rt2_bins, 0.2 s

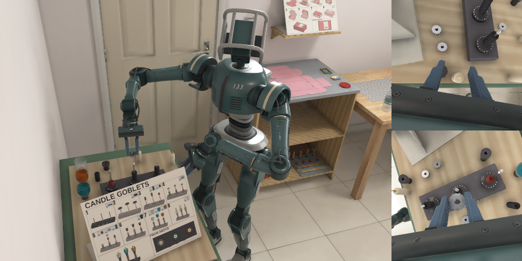R 551 -178 1047, 30 39 -87, 80 -60 0, 30. L 437 25 987, 46 -40 -79, -65 -76 1, 45. Base. Camera 1420 933 2115, -63 -54 -56, -67 75 3

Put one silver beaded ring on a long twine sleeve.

0 134 136 126 128 128 128 208 128 128 128 128 128 128 150 128 128 128
